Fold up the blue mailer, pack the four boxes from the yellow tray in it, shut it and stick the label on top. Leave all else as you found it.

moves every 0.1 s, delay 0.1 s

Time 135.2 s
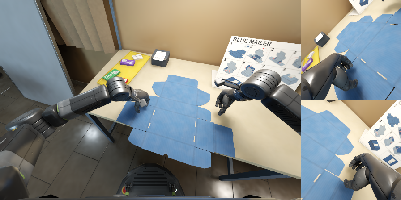C553 R583613327491595471529530591043t515518625i521575625m504576625r488575622l472577609e627580258 L490626329502599489434493425043t515482624i521425625m504424625r488424622l473423609e401589287 E500549

R502483554489500504500t500504500i500498500m500498500 L514492469501527494500t500496500i500503500e493496497
R501489556490500503500t500499500i500501500m500499500e469491555 L515494468503527495500t500501500i500499500
R502492557490500503500e468481554 L516497464507526496500
R503493556490500502500e464477551 L517501463510525497500i500499500
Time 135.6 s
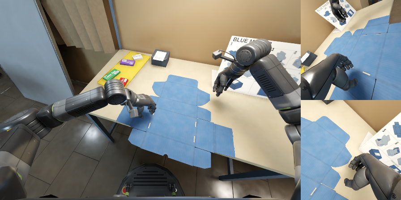C553 R583608346486590458527544585039t515520624i521574625m504574625r488575622l472577609e617580275 L496624318504600491413500451039t515480624i521426625m504426625r488425622l473423609e399588286 E500549

R502493550492500502500 L515503464511522499500
R502494544493500502500 L514505468511518500500
R502496536495501501500 L513506470512516500500
R502498522497501500500 L514508466513518500500
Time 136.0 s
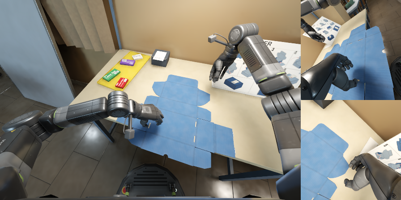C553 R583605366482582446524557578040t515519624i521574625m504574625r488575622l472577609e598568298 L503626304505600507402506481040t515481624i521426625m504426625r488425622l473423609e400591285 E500549

L516508462515521500500
L517509459516522500500
L517510461516521500500
L512512470512516500500
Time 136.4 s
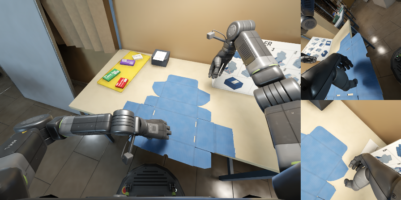C553 R584605369483582445525558578040t515519624i521574625m504574625r488575622l472577609e595566300 L509629291509597524401507508040t515481624i521426625m504426625r488425622l473423609e403595284 E500549

L507514482507510500500
R499499500 L502515492503504500500
L500514497
L499513499
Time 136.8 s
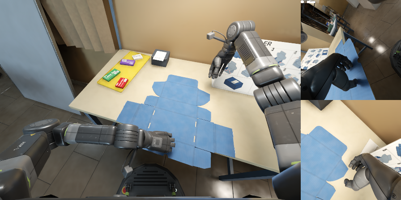C553 R584605369483582445525557578040t515519624i521574625m504574625r488575622l472577609e595566300 L512635285512594532402505520040t515481624i521426625m504426625r488425622l473423609e406599283 E500549

L499512499
L499508499t501500501
hold
hold
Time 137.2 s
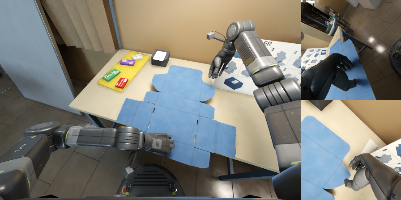C553 R584605369483582445525557578040t515519624i521574625m504574625r488575622l472577609e595566300 L512639285512594532402505520040t514481624i521426625m504426625r488425622l473423609e406601281 E500549

Lt502500500
hold
R499507499 Lt502501500
R499521498
